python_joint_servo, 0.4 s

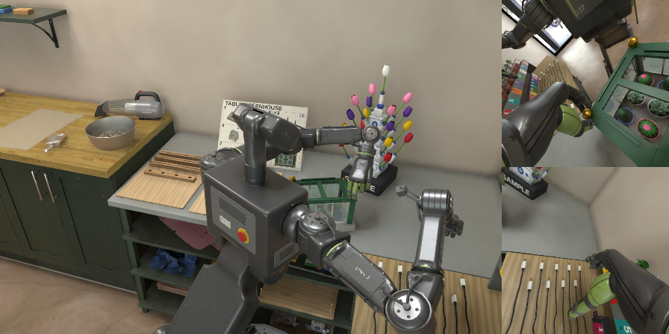R joints 91 104 -62 127 -88 79 -156, 333 -419 254, 0 0 -100, 100 0 0, 96, tips 15 -12 123, 21 106 124, 4 106 125, -13 107 122, -28 104 102. L joints 92 -4 -84 45 124 -105 -101, 459 -63 168, 0 -1 -100, 92 39 -1, 18, tips 15 -30 124, 24 -63 125, 6 -63 124, -10 -41 59, -22 -41 53. Torso joints 367. Base. Camera -652 -739 1065, 57 63 -53, 74 -67 -1
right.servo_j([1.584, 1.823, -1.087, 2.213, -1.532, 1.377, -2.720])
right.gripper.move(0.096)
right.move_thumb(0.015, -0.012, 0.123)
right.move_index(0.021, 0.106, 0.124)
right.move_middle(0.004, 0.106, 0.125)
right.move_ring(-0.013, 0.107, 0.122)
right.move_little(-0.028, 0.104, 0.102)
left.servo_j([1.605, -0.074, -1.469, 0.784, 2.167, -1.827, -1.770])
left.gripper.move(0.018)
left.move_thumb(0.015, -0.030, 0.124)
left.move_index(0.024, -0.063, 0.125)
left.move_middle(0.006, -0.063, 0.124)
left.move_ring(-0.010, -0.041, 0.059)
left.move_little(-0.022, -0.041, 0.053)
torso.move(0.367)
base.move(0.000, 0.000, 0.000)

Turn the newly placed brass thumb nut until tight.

left.servo_j([1.597, -0.025, -1.458, 0.855, 2.168, -1.759, -1.661])
left.gripper.move(0.019)
left.move_thumb(0.015, -0.028, 0.125)
left.move_index(0.024, -0.064, 0.125)
left.move_middle(0.006, -0.064, 0.125)
left.move_ring(-0.010, -0.041, 0.060)
